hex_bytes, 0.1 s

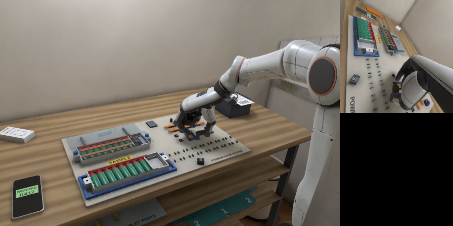R 108 506 837, 1 100 4, -96 0 28, 4, tips 24 48 154, 25 86 156, 9 62 105, -14 57 93, -30 56 84. Base. Camera 1360, 2 45 89, 100 -4 0

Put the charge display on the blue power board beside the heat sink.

8697B37E78077E1983F728008008008008008008008008008008008007FD80180F800800800
